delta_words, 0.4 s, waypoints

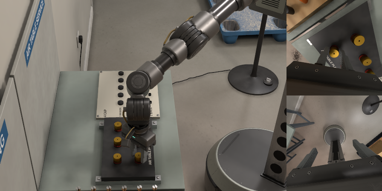R 426 851 1985, 0 100 0, 60 0 80, 110. L -9 1170 1123, 0 100 0, -75 0 66, 36. Camera 2088, 0 63 78, 100 -1 0

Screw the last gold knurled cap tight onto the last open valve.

R right 0 tipaway 0 L right 0 cw 35 close 15
